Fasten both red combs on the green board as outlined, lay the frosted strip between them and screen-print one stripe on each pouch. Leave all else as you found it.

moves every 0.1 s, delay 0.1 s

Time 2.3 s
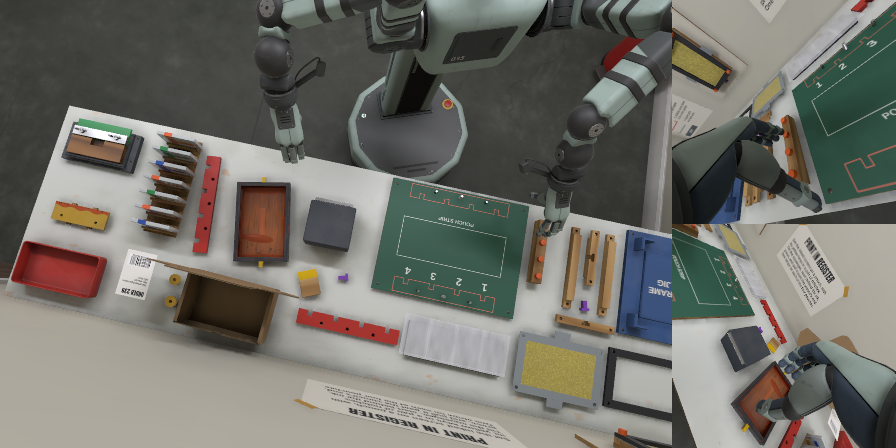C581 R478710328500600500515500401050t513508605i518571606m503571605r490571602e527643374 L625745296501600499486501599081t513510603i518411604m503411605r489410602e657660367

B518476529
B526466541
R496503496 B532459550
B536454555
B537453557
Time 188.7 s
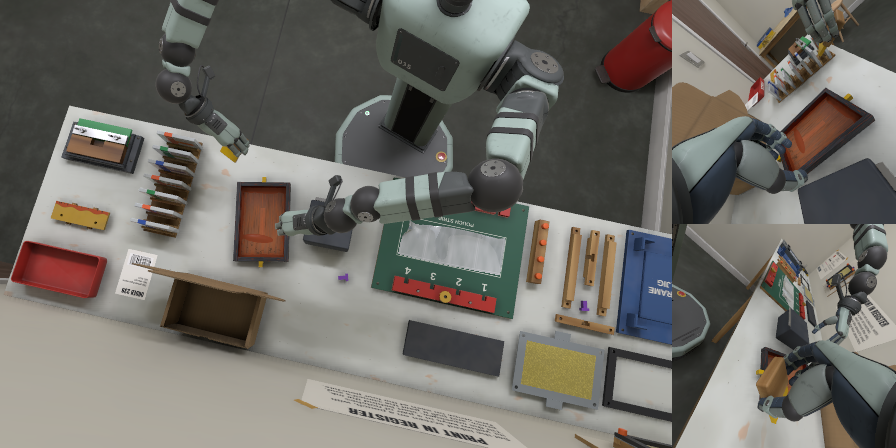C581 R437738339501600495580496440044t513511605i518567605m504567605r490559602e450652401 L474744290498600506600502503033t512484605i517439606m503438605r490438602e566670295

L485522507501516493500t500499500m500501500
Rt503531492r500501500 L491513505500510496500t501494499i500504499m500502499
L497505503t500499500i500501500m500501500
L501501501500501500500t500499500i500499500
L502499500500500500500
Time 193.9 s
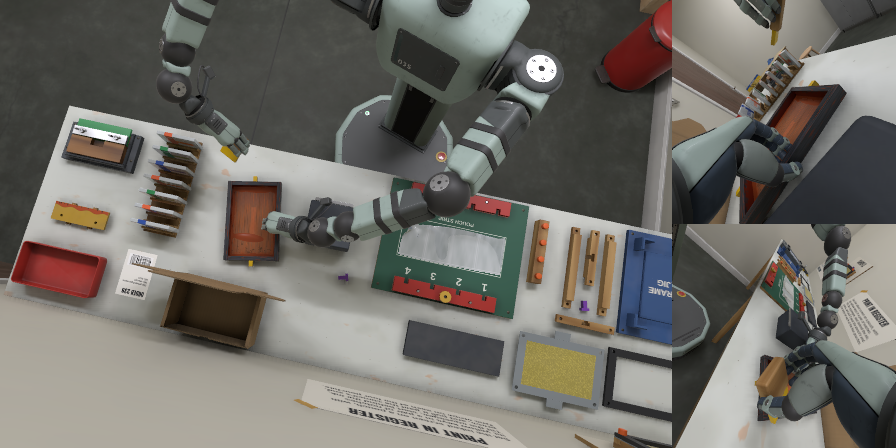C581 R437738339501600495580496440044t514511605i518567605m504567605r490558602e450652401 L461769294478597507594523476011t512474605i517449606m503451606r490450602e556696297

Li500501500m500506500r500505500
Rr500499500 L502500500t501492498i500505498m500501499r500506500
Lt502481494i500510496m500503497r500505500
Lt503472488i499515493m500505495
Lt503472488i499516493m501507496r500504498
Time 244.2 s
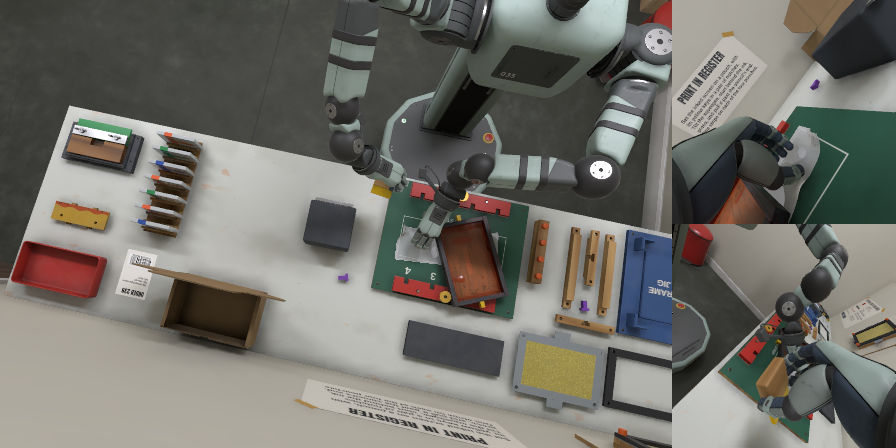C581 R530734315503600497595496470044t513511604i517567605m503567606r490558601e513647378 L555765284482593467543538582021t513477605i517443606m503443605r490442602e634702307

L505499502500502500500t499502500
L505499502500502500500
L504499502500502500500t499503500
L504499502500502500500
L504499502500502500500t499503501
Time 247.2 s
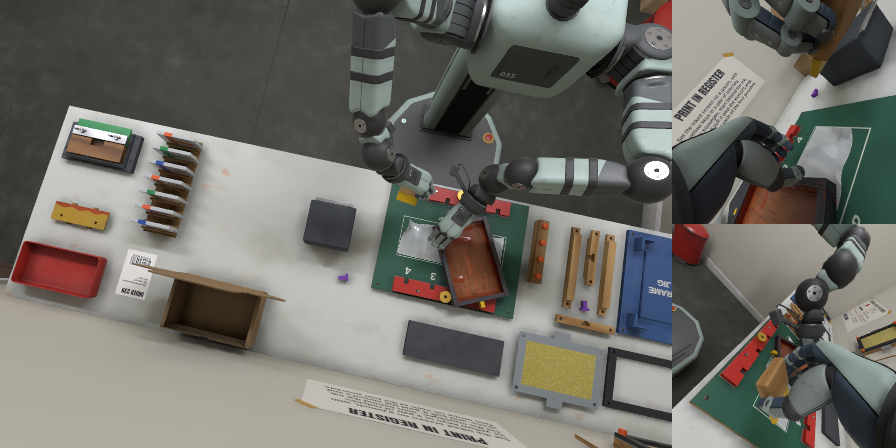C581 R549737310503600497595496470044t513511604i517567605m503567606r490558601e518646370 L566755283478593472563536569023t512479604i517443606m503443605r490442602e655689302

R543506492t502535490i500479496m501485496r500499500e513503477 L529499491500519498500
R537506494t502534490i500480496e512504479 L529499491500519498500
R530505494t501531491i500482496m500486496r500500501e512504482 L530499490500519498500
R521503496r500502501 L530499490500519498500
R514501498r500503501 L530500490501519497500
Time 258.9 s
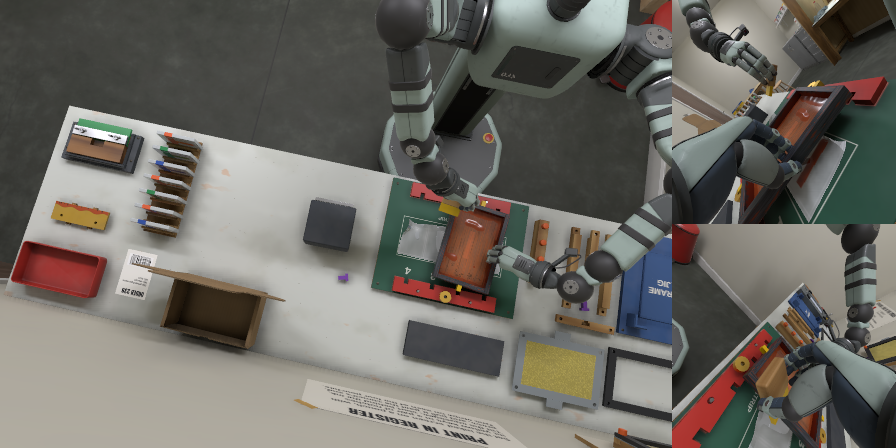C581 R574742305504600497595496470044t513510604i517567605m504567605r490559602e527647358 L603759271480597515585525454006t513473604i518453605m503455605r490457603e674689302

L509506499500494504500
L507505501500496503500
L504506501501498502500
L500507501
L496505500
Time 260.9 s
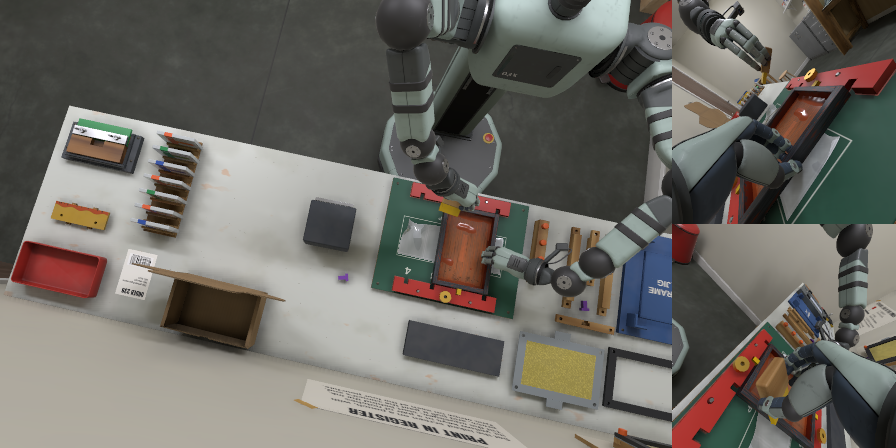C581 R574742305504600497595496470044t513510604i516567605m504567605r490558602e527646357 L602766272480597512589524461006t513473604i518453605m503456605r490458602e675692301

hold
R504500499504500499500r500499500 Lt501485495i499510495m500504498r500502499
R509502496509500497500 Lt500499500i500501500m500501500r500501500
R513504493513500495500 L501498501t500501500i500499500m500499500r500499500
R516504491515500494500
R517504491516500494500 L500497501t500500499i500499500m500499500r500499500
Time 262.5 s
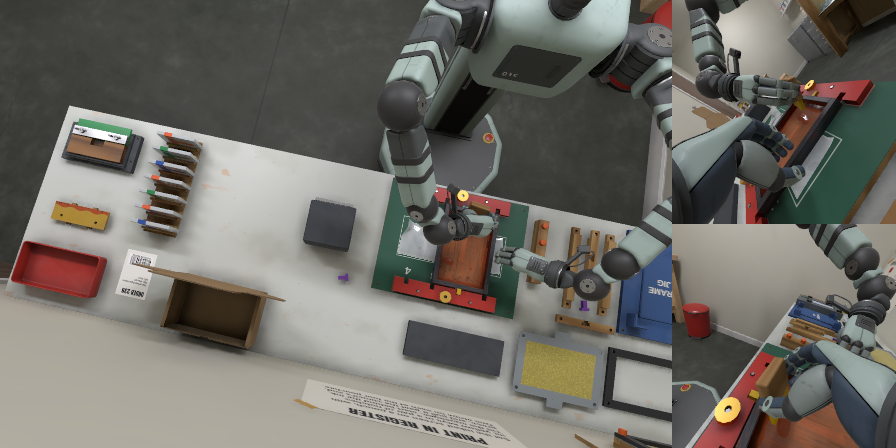C581 R590753297523584548594493467044t513510604i516567605m504567605r490558602e530675334 L611757269479597512588524459023t513479604i518443606m503443605r490443602e682686303

R499502502 L511496499
L505498500
Rr500499500
R500499501
hold
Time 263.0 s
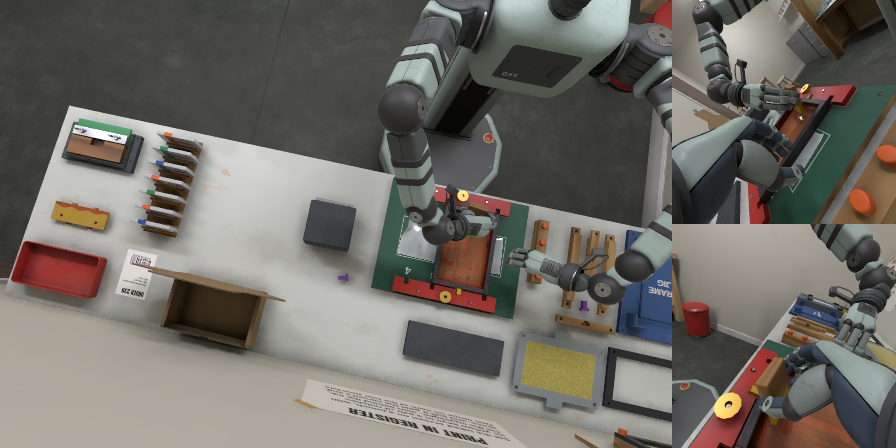C581 R590755297523584548594493467044t513510604i516567605m504567605r490559602e531677333 L617756268479597512587524457023t513478604i518443606m503443605r489443602e684685304

hold
R500502501500500501500r500501500
R500504501
R500504501
R500503501
R500503501r500499500
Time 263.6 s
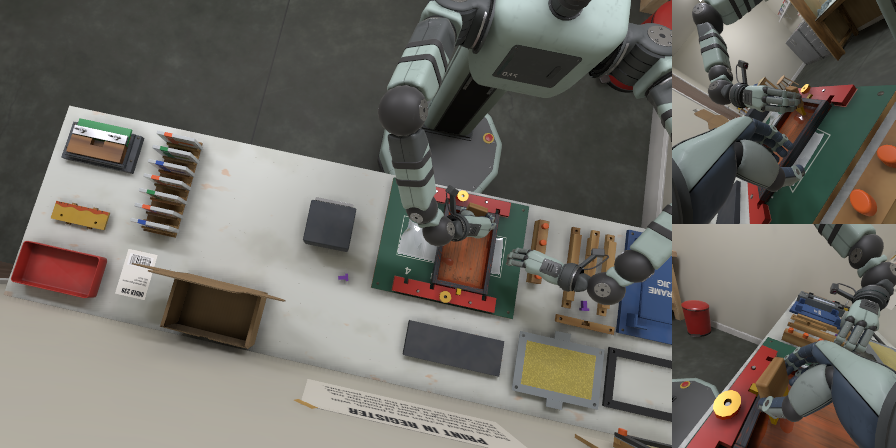C581 R590757297522585548594494467044t513510604i516567605m504567605r490559602e531677333 L617756268479597512587524457023t513478604i518443606m503443605r489443602e684685304

R500503501
R500502501
R499502500499500500500
R499503498t502536490i500480496m500485496r500501500
R498503496499500501500t502540487i500477495m500484495
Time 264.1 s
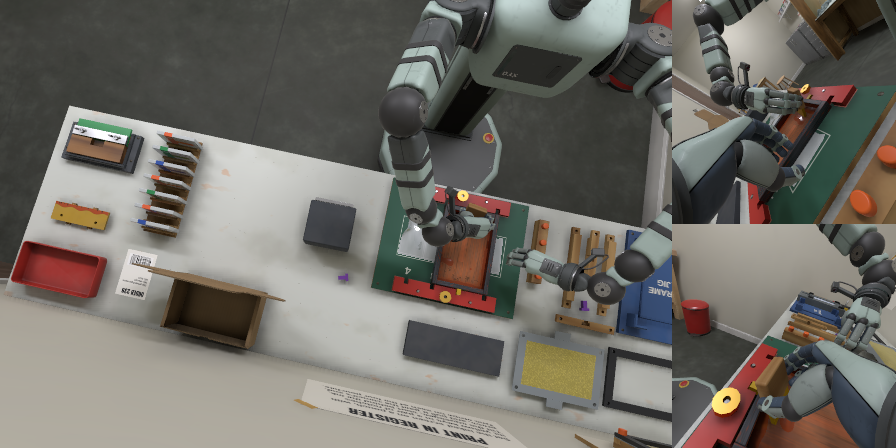C581 R590758296523585548594493467044t514511604i516567605m504567605r490558602e531678332 L617756269479597512587524457023t513478604i518443606m503443605r489443602e684685304

R498502493498500501500t502543484i500475494m500483495
R497503490497500501500r500498500
R497503488497500501500
R497502487497501502500
R497503487496501502500r500503500
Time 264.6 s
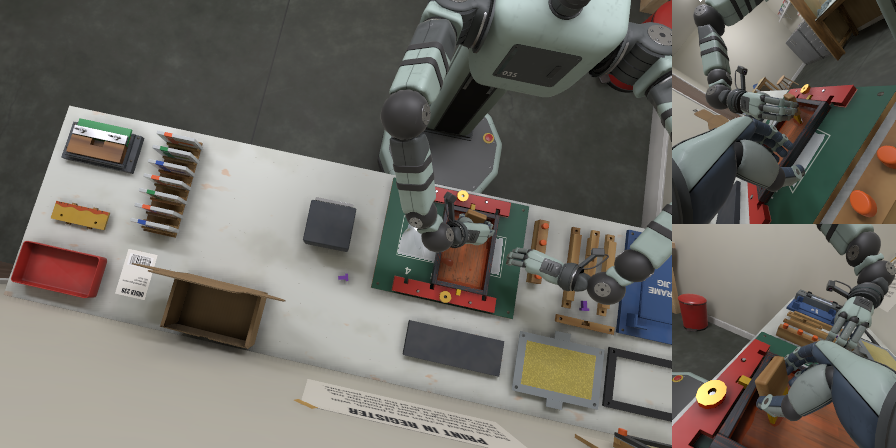C581 R589758291521587544594493468043t515511604i517567605m504567605r490557602e533680331 L617756269479597512587524457023t513478604i518443606m503443605r489443602e684685304

R496503487496500502500
R496503487496500502500
R496503486496500502500t500542484r500496499
R496502486496501502500r500494499
R496502486496501502500
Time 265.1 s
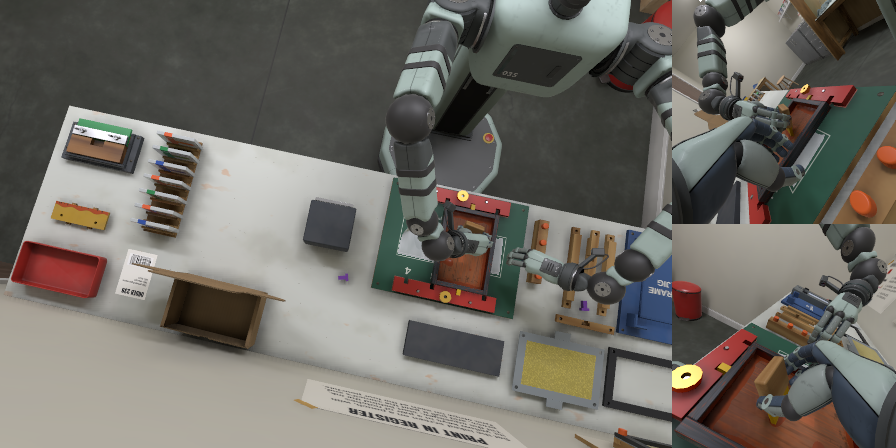C581 R588759284518591538595494468043t515511604i517567605m504567605r489558601e535681330 L617756269479597512587524457023t513478604i518443606m503443605r489443602e684685304

R496503486496500502500r500504501
R497503487496500501500
R497502487496500501500
R496503487496500502500r500502501
R497503487497500502500t500542484r500498500
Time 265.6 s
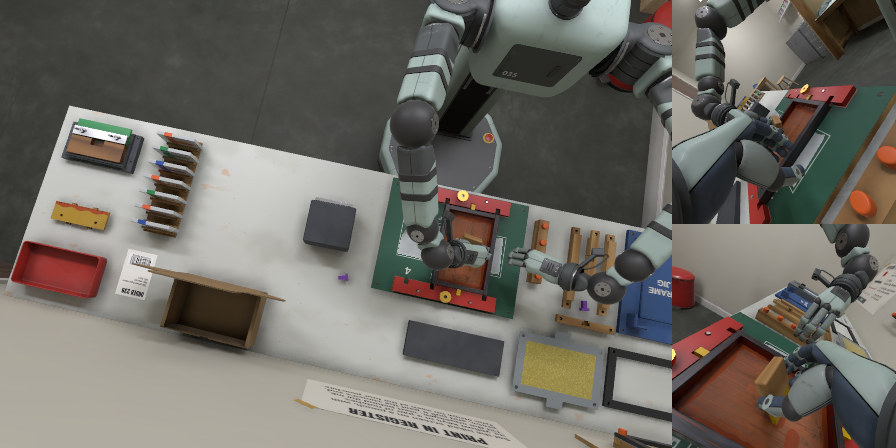C581 R586759276516594531595494468043t514511604i516567605m504567605r489558601e537684328 L617756269479597512587524457023t513478604i518443606m503443605r489443602e684685304

R497503488497500501500
R497503491497500501500
R497503493498501501500r501500500
R498502496
R499502498 L500499501
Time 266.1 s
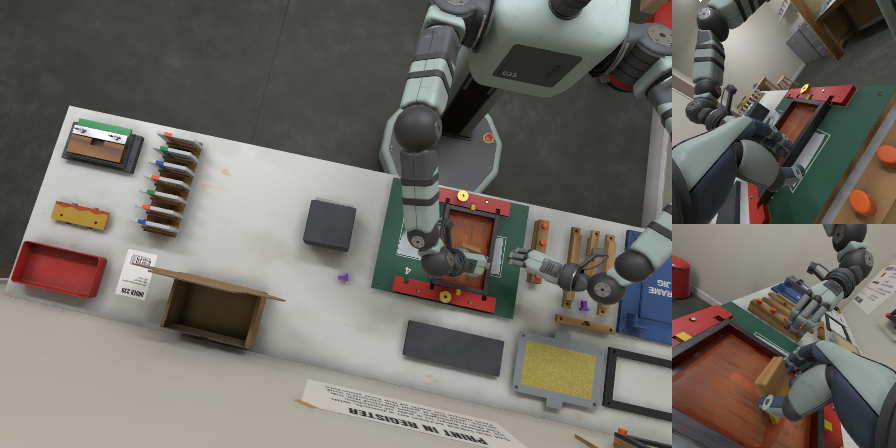C581 R585759270514596526595494468043t514511604i517567605m504567605r489557601e540686327 L617756269479597512587524457023t513478604i518443606m503443605r489443602e684685304

R499502500500500500500r500498500
hold
hold
R499492501r500499500 L488503503
R498481501500500500500 L476507505
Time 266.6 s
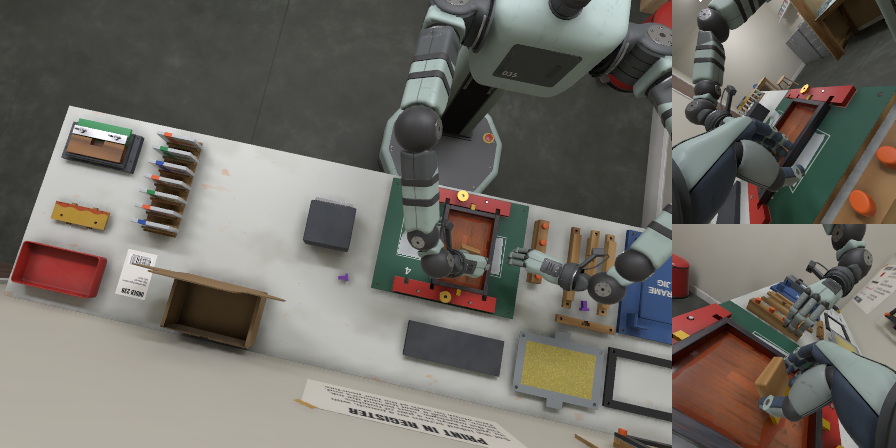C581 R585759270514596526595495468043t513511604i516567605m504567605r489557601e540687327 L617756269479597512587524457023t513478604i518443606m503443605r489443602e684685304

R492475503498500501500t503539486i501476494m500483495r500504501 L469508507
R483475507495500502500t503531492i501481496m500485496 L469508508499500500500
R469481512492499503500t504530492i500482496 L477511507
R458488514490499503500r500499500 L488513504
R453492514488500504500 L496514502
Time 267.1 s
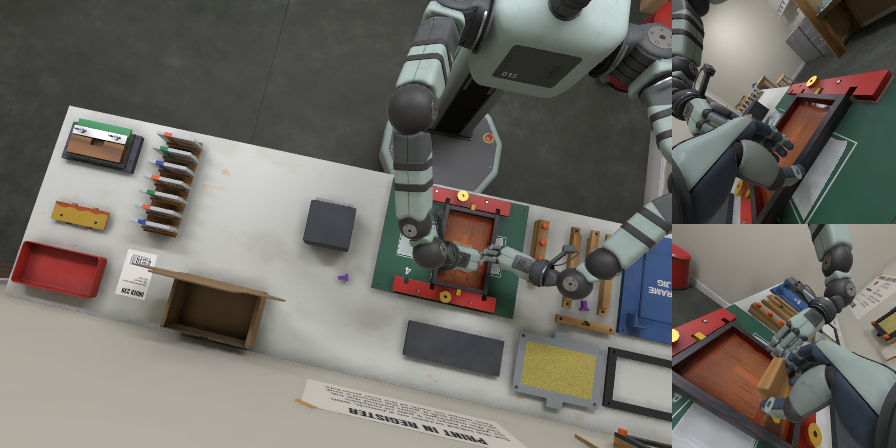C581 R574748272511598517595495469044t510511604i518567605m504568605r489560602e535674332 L602762271480597512587523457023t513478604i518443606m503443605r489443602e675689302

R454492514488500504500t504531492 L499512502
R461493513490500504500t504534491i499481496r500501500 L501507502
R468494511492500504500t504532491i500482496
R477496508494500503500t504532492i500482497r500501500
R486497505496500501500r500499500
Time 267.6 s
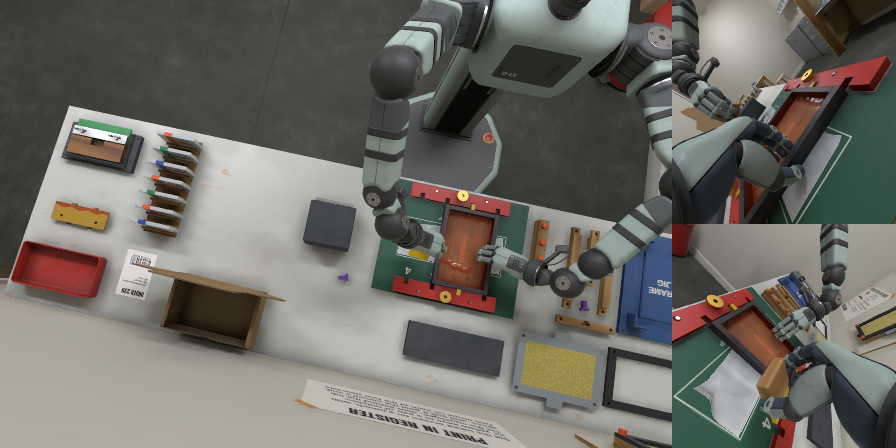C581 R553745278504600498595496470044t512511604i517567605m504567605r489559602e526662343 L602766271479597511587524457022t513478604i518443606m503443605r489443602e674692301

R494498503
R498499502500500501500
Lt499501501
Rr500501500
hold
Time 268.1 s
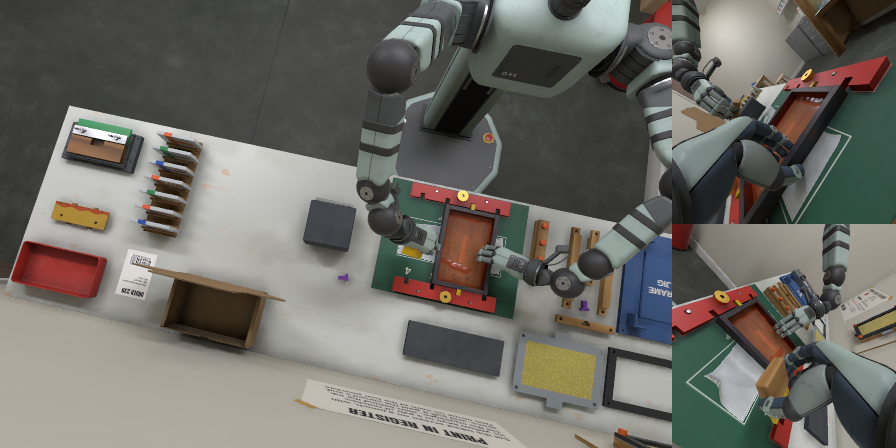C581 R550745278503600496595496470044t512511604i517567605m504567605r489558602e525661345 L602766271479597512587524457022t513477605i518443606m503443605r489443602e674692301

L500500501
hold
Lt499502500
Rt504532492r500499500 Lt500498500i500502500m500502500r500503500
Lt500494500i500506500m500505500r500506500
Lm500505500
Lt500494500i500506500m500506500r500506500
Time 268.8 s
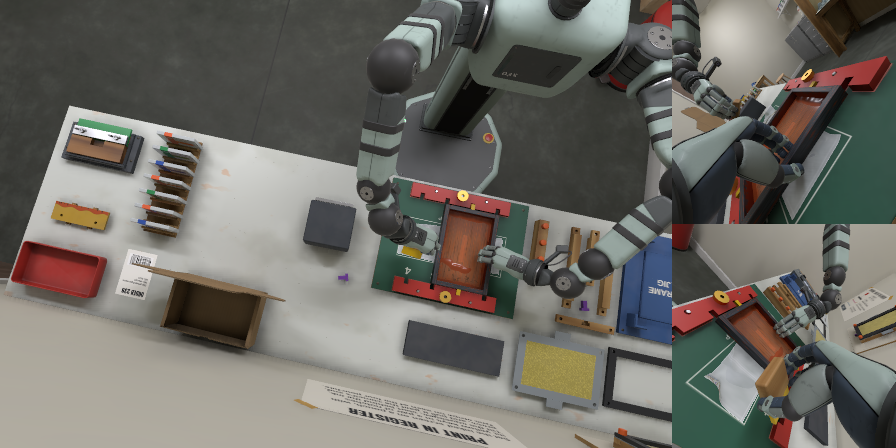C581 R550745278503600496595496470044t514510605i517567605m504567605r489558602e525661345 L602766271480597512587523457016t513475605i518447606m503446606r489447603e674692301

Rm499487497r500501500 Lt500499500i500506500m500506500r500506500
Lt500500499i500506500m500506500r500506500
Li500501499m500506499r500506500
Lm500506500r500506499
Lm500505500r500506499
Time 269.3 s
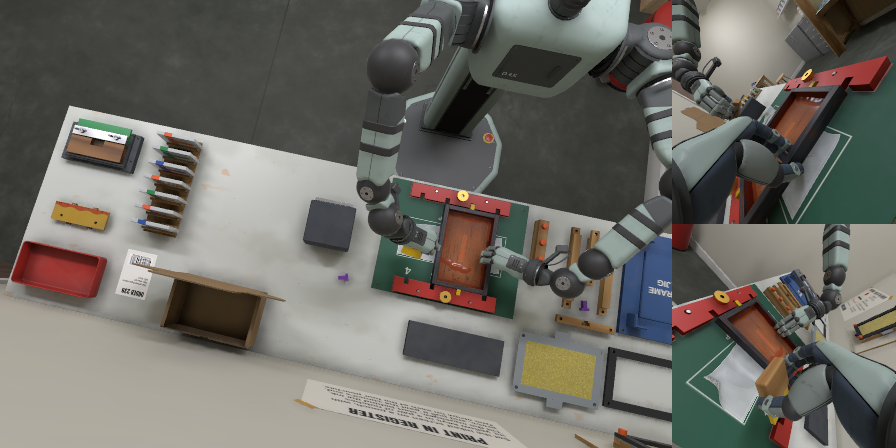C581 R550745278503600496595496470044t514511605i517567605m503567605r489559602e525661345 L602766271480597512587523457010t513476605i518451606m503455605r489455603e674692301

R501499501r500499500 Lt500493499i499505499m500501499r500503500
Lt501483495i499511497m501503497
Lt503473489i499516494m501506495r501504498
Lt503471487i499517492m501508495r502505498
Rt501532492r500501500 Lm500508496
hold
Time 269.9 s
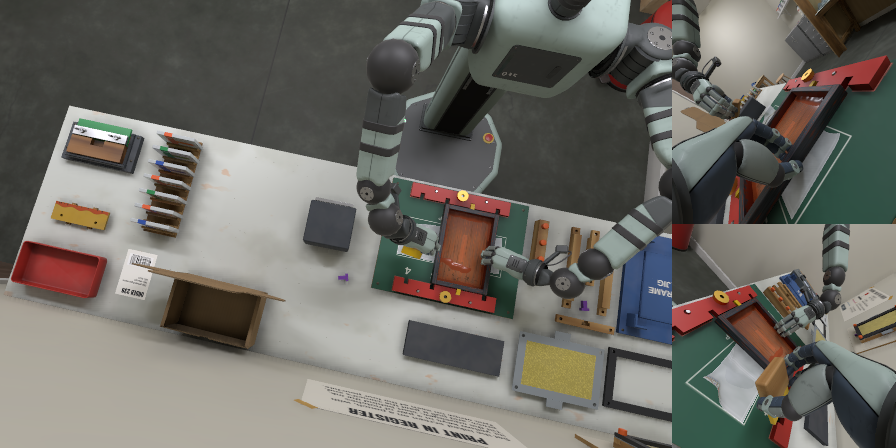C581 R550745278503600496595496470044t514511605i517567605m503567605r489558602e525661345 L602766271480597512587523457006t514473604i518453605m504456605r489459603e674692301

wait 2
Rr500499500
L500497501
L500493501
L500488501500500500500
Rt501532492m501487497r500501500 L500483501
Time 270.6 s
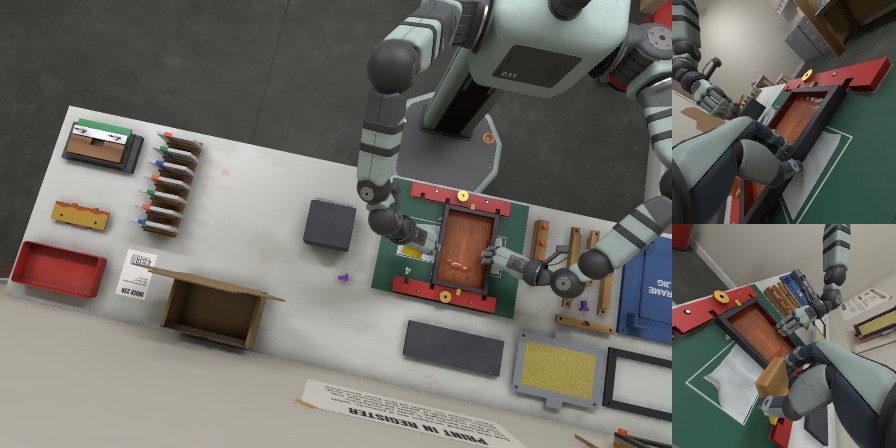C581 R550745278503600496595496470044t514511605i517567605m503567605r489558602e525661345 L602765271480597512587523457006t514473604i517453605m503456605r490459603e674691301

L499482501
L493485503
L486489505
Rr500499500 L478494507
L474497508
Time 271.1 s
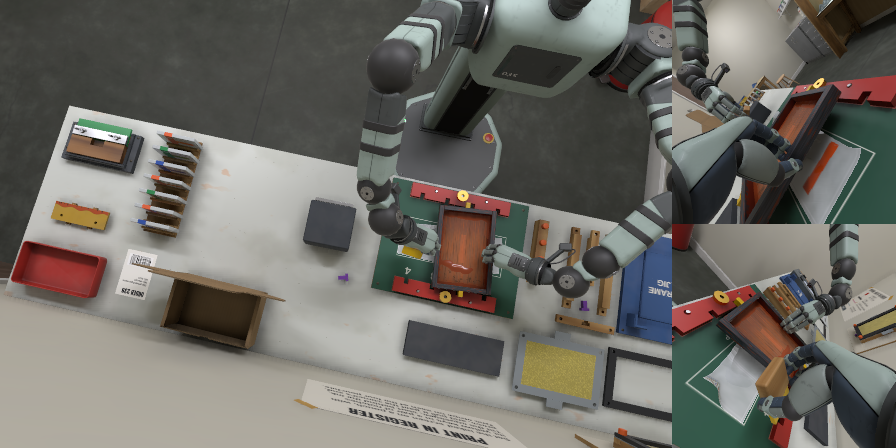C581 R550745278503600496595496470044t513511605i517567605m504567605r489559602e525661345 L599758272480597512587523457006t515472604i517452606m503456605r490459603e673687302

L473499508t501474488i499519491m501508495
L474499508
Rr500501500 L479499507
L485498505
L493498503
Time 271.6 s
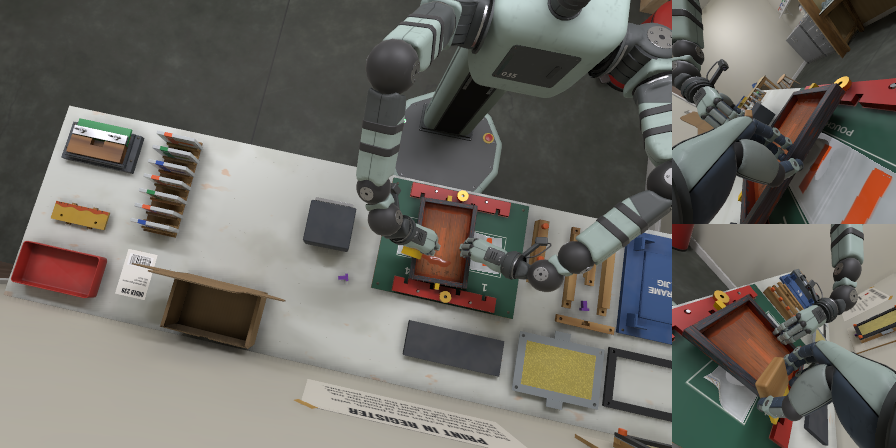C581 R550745278503600496595496470044t513511605i517567605m504567605r489558602e525661345 L585757275480597512587523457006t515472604i520452606m503456605r490459603e664688301

hold
Rr500499500 L501499501
hold
hold
Lt499473488
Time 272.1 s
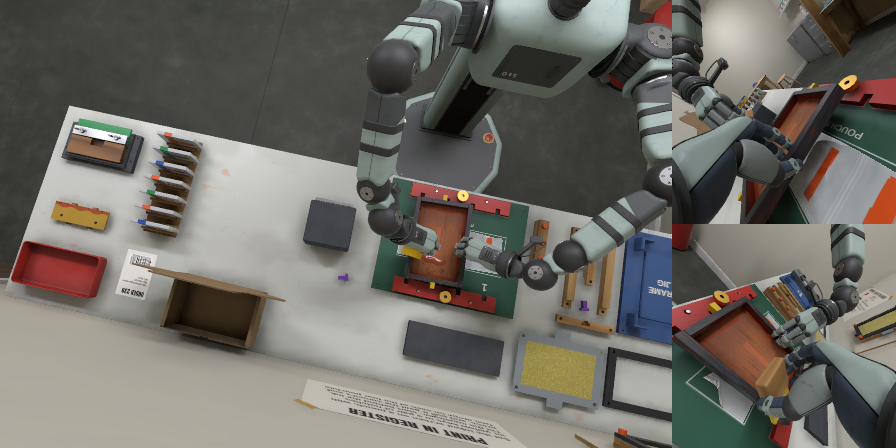C581 R550745278503600496595496470044t513511605i517567605m504567605r489558602e525661345 L583757276480597512587523457006t516472604i520452606m503456605r490459603e662688301

Rr500501500
hold
L502499502
hold
Rr500499500
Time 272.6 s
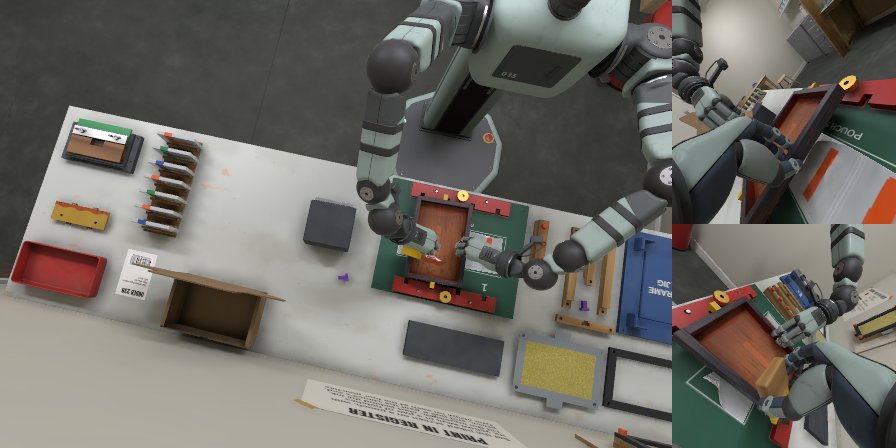C581 R550745278503600496595496470044t513511605i517567605m504567605r489559602e525661345 L583757276480597512587523457006t515472604i520452606m503456605r490459603e663688301

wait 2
L501501500500501502500
Rr500501500 L502503500500501504500
L502506500501502506500
L502509500501503507500i496520491m501508496r500505497
L503509500501503507500
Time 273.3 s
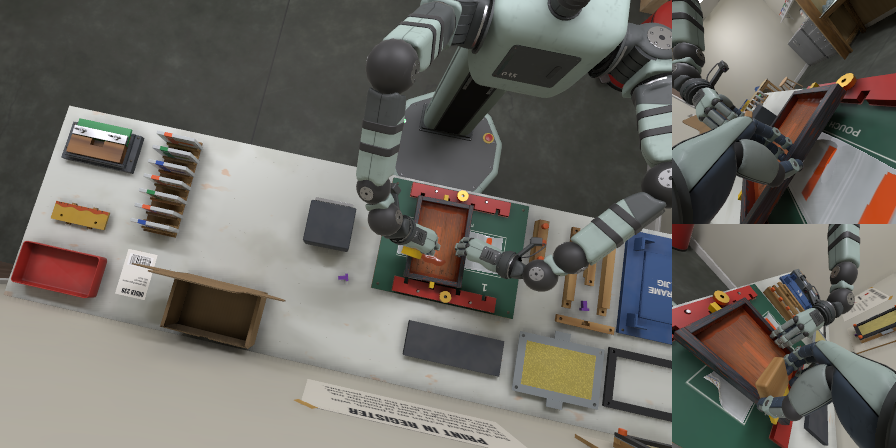C581 R550745278503600496595496470044t513511605i517567605m504567605r489559602e525661345 L583759276476596513585528456006t515472604i520452606m503456605r490459603e663691301

Rr500499500 L503507500501502506500
L502507500
L501508501
L502505500500500501500
Rr500501500 L503502499
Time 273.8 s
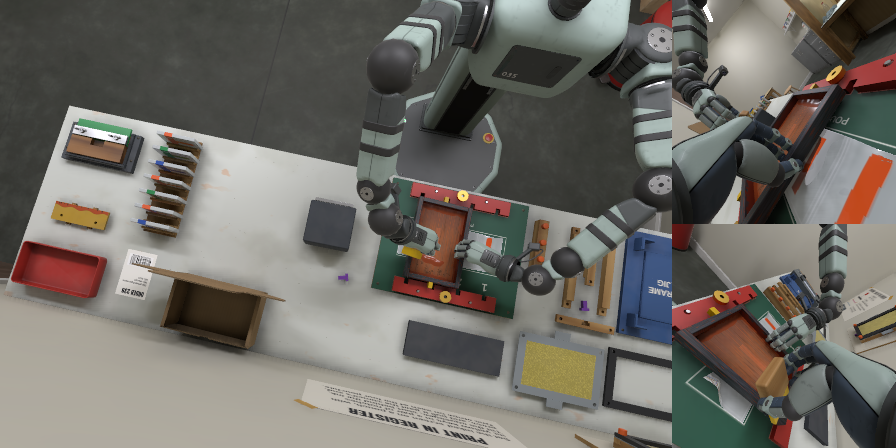C581 R550745278503600496595496470044t513511605i517567605m504567605r489558602e525661345 L583764275469594515582534453005t515473604i519452606m502456605r489459602e664698300

L505500501
L506500504
L506500503t498473488i497520490m502509495
Rr500499500 L504499500
L504499498
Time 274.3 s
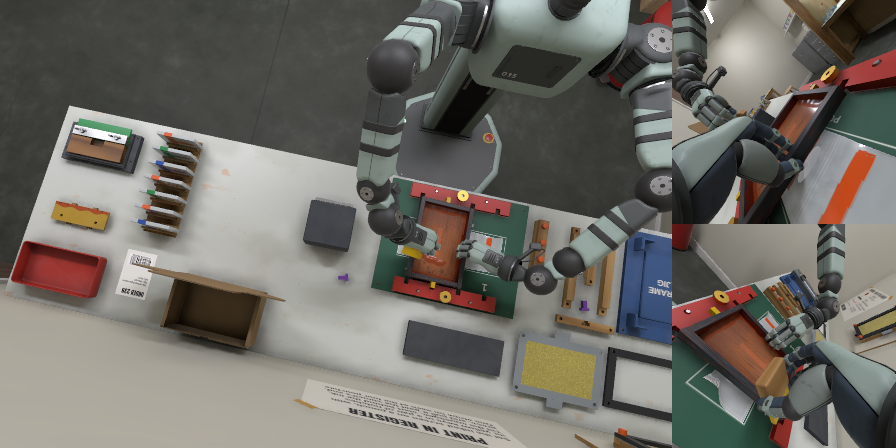C581 R550745278503600496595496470044t513511605i517567605m504567605r489559602e525661345 L585765275468594515581535454006t515473604i519453606m503456605r489460602e666698300

L503500499500500499500m500507496
L500500501498500493500
Rr500501500 L497501502497500488500
L498501502498500491500t502472487i498519492m500509496
hold
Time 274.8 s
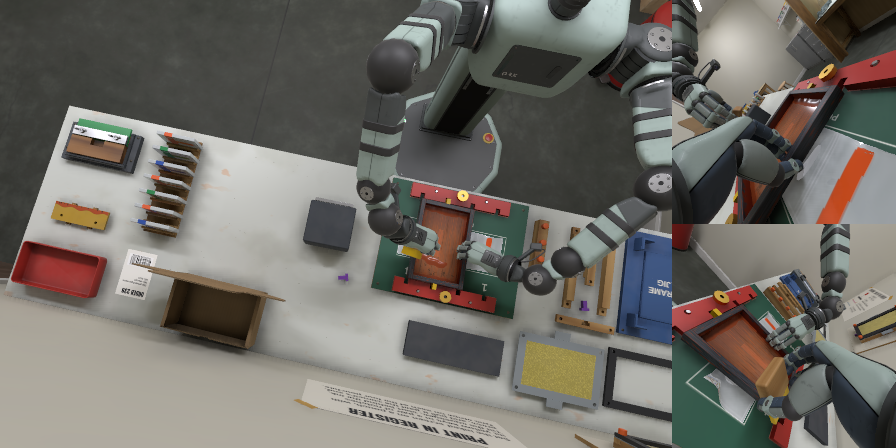C581 R550745278503600496595496470044t513511605i517567605m504567605r489558602e525661345 L585766275477597513584526453006t514473604i518453606m503456605r489460602e662695301

hold
Rr500499500
hold
L501499501
hold
Rr500501500
Lt500477491i496514494m502506497r501503499
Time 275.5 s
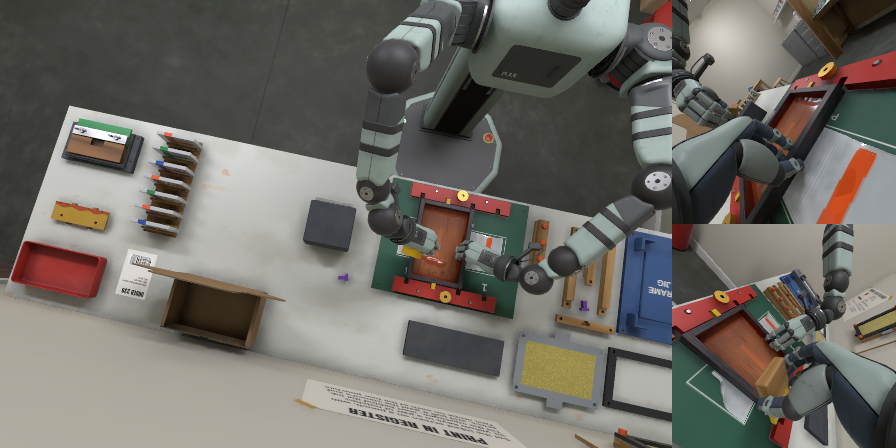C581 R550745278503600496595496470044t513511605i517567605m504567605r489558602e525661345 L585766275480597512585523453005t516473604i521453606m502458605r489460602e661694301

Lt500492498i498505498m501502499r500501500
Lt500501500i501500500m499500500r500499500
Rr500499500 L501498501i501499500m499500500
Li501499500m500499500r500499499
L501497502t500500499r500499500
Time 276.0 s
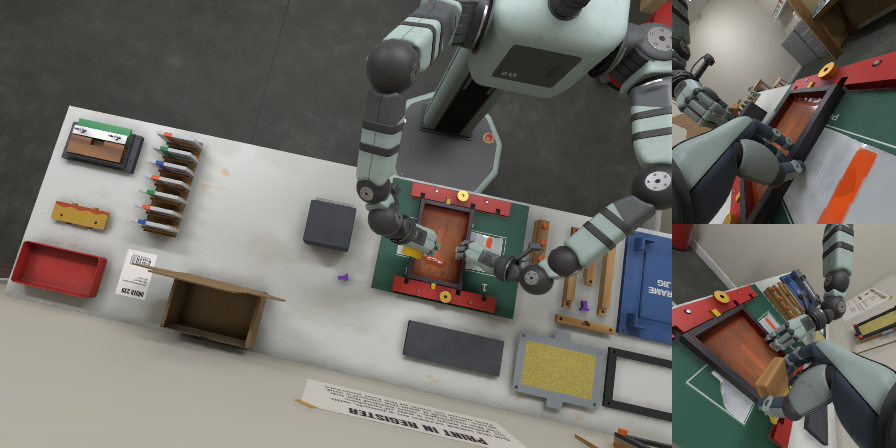C581 R550745278503600496595496470044t513511605i517567605m504567605r489559602e525661345 L585766275480597512585523453009t516475605i520451607m501456606r489459602e661694301

R502499500 L501495502t500502499i501497499m500497499r500497500
R510501495503500498500r500501500 L501493501t499506500i500492499m500492499r500492500
R519503490508500496500 L501492501t497508500i499490499m500487500r500486501
R527505484512500495500 L503490500t497504500i498494499m501490500r500490500
R531506481513500495500 L507487499t498500500i498498500r501491500
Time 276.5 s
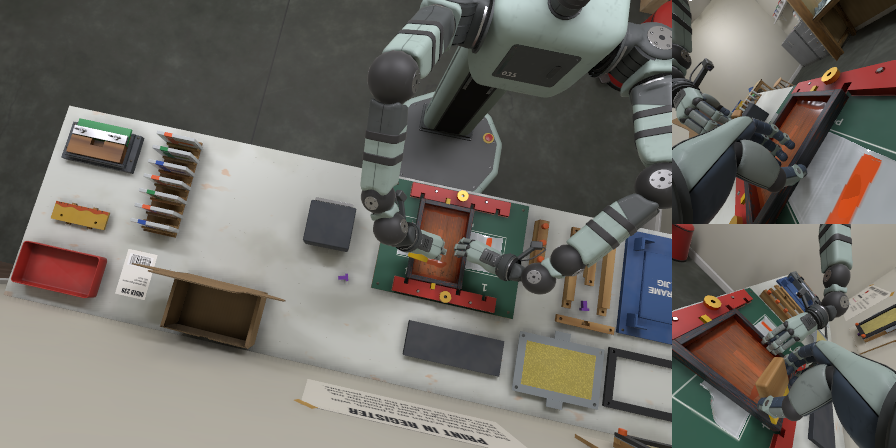C581 R555746275507600504595495470044t513511605i517567605m504567605r489559602e526664341 L585763275480597512585523453024t515481604i520443605m502446605r489449602e661692301

R528508483511500496500 L517487498500499500500t499497500i498501500m501498500e515495500
R522510488509500496500r500499500 L526489497500497500500
R514514494 L528490497500497500500r500499500
R506518499502500499500 L523492498500498500500t499499500m501500500
R502517501 L516494499501498500500
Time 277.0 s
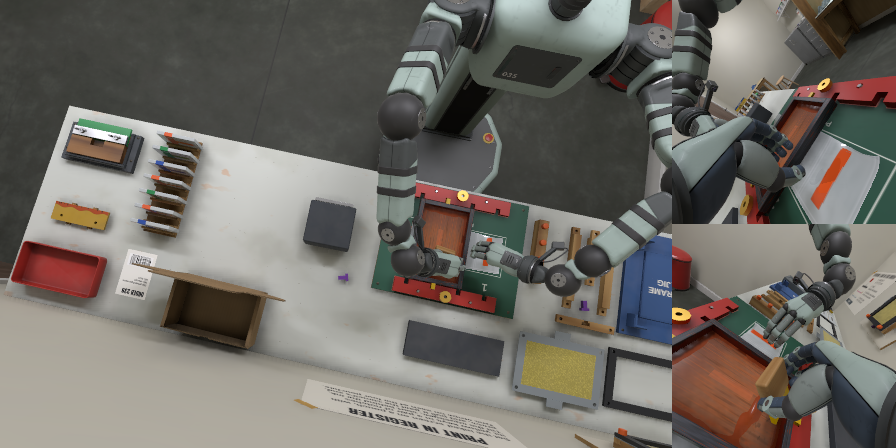C581 R567752268513597520595494469044t513511605i517567605m504567605r489558602e531681331 L596757273480597511587523456024t513479604i518443605m503443605r490443602e671687301

R500513502r500501500 L511496499
R500507502
hold
L500499502
Rr500499500
hold
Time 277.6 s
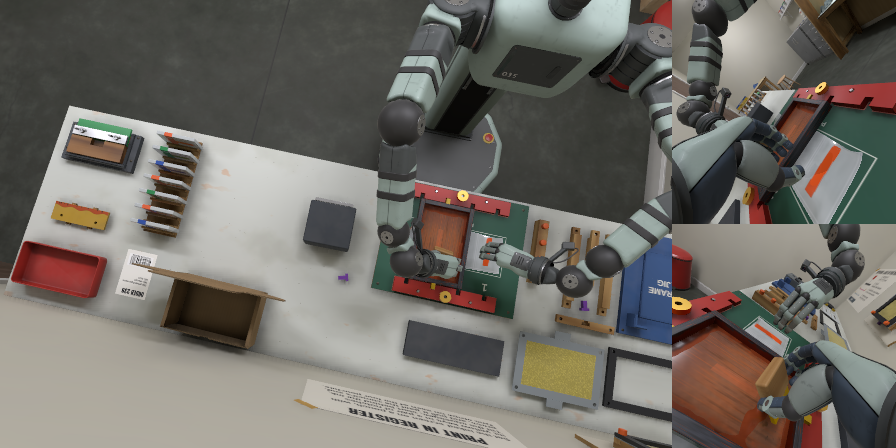C581 R567757268513597521595494469044t513511605i517567605m504567605r489559602e532686330 L600756272479597512587524457023t513479604i518443605m504443605r490443602e675686302

hold
R500500501
R500503501r500501500
R500505502
R500504502
R500503502
R500502502r500499500
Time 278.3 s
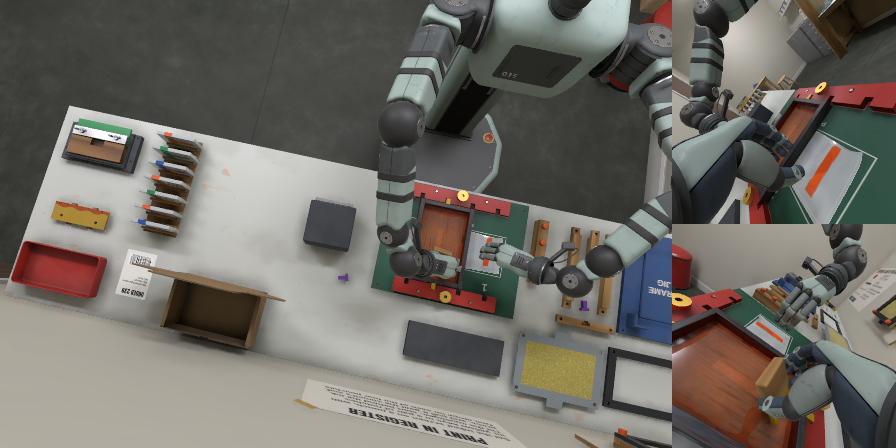C581 R567759268513597521595494469044t513511605i517567605m504567605r489559602e532687330 L600756272479597512587524457023t513479604i518443605m504443605r490443602e675686302

R500503502
R500503503
R500502504501500500500t502536489i499479495m500485496r500498500
R501502506502500500500t503540486i499477494m500484495
R501502509503500499500t504543484i500475493m500483495r501497500
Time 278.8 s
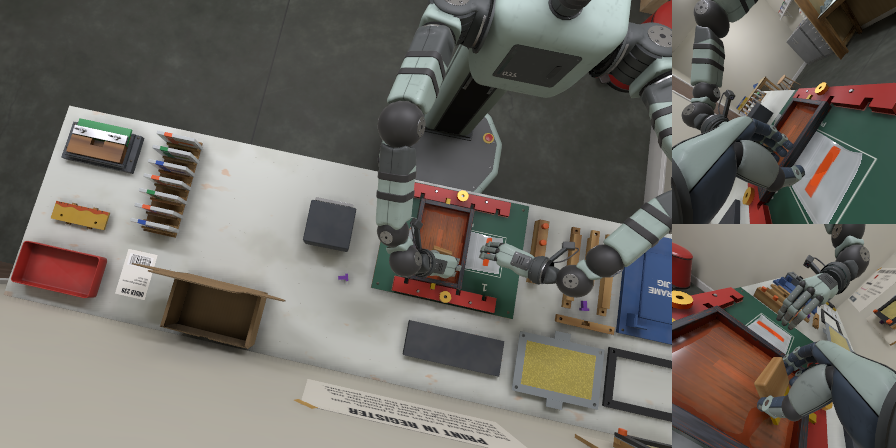C581 R567760269513597521595494469044t513511605i517567605m504567605r489559601e532687330 L600756272479597512587524457023t513479604i518443605m504443605r490443602e675686302

R502502512503501499500
R503502515504501499500
R503502516505500499500t503543483
R503502517505500498500
R503503518506500498500
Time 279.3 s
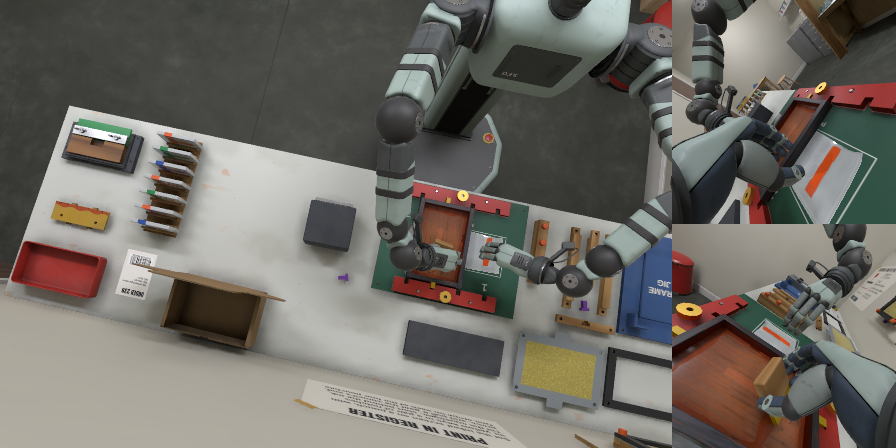C581 R568760274515596524595494468043t514511605i517567605m504567605r489559601e530684331 L600756272479597512587524457023t512479604i518443605m504443605r490443602e675686302

R503503519506500498500
R503502519506500499500
R504502519506500499500
R504503519506500498500
R503503519506499498500
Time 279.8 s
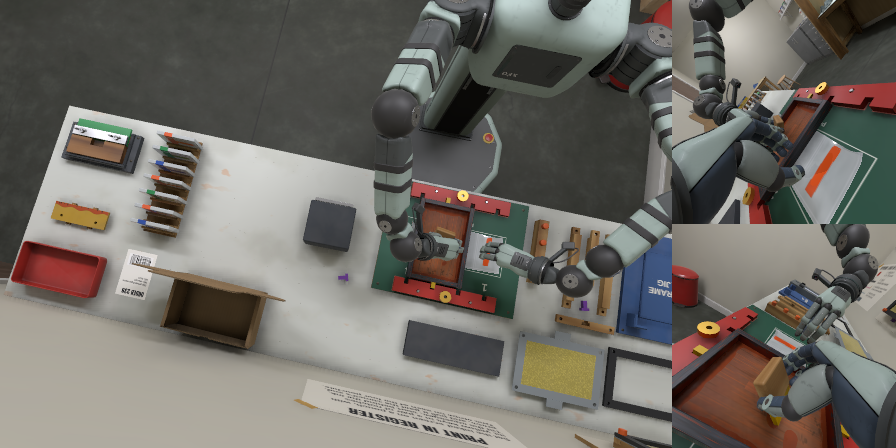C581 R570759282517593531594493467043t514511605i517567605m504567605r489559601e528681333 L600756272479597512587524457023t513479604i518443605m504443605r490443602e675686302

R503503519506499499500
R503503519506500499500
R504503519506500498500t502543484
R504503519506500498500
R503503518506500499500
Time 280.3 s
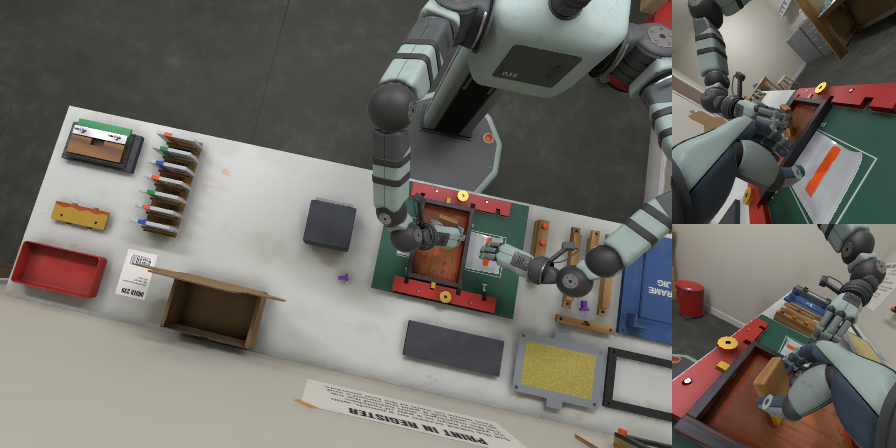C581 R571759290520590538594493468043t514511605i517567605m504567605r489559601e526678335 L600756272479597512587524457023t512479604i518443605m504443605r490443602e675686302

R503503516506500499500
R502503514505500499500
R501503511
R501503508503500500500
R501503506
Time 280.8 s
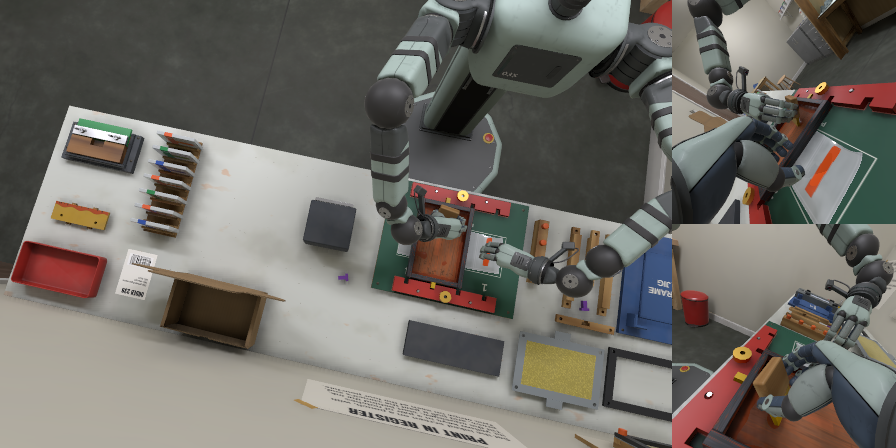C581 R572759295522588543594493467043t514511605i517567605m504567605r489559601e525677336 L600756272479597512587524457023t512479604i518443605m504443605r490443602e675686302

hold
hold
R500493505 L489503504
R500483505 L477506507
R495477505499500500500t501540486i499477494m500484495r500501500 L470508509499500500500
